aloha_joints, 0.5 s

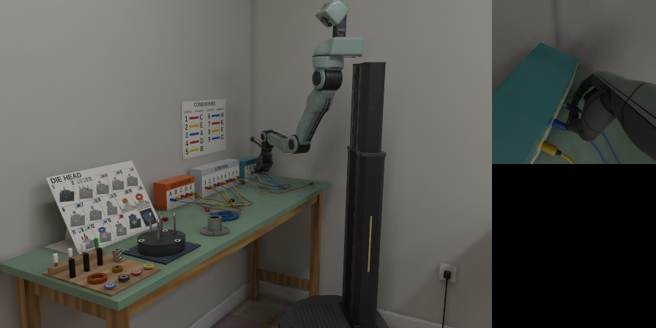R joints 66 29 69 -6 -76 64, 362 -608 41, 44 12 -89, -49 -80 -34, 0, tips 23 42 128, 27 68 132, 8 53 77, -13 51 68. Torso joints 758. Base. Camera 557 2128 586, -4 -98 -18, -100 4 0
[1.160, 0.502, 1.203, -0.111, -1.318, 1.121, 0.00, 0.023, 0.042, 0.128, 0.027, 0.068, 0.132, 0.008, 0.053, 0.077, -0.013, 0.051, 0.068, 0.758, 0.000, 0.000, 0.000]

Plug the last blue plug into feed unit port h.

[1.154, 0.513, 1.186, -0.112, -1.311, 1.126, 0.00, 0.028, 0.069, 0.112, 0.031, 0.042, 0.113, 0.008, 0.054, 0.076, -0.013, 0.051, 0.067, 0.758, 0.000, 0.000, 0.000]
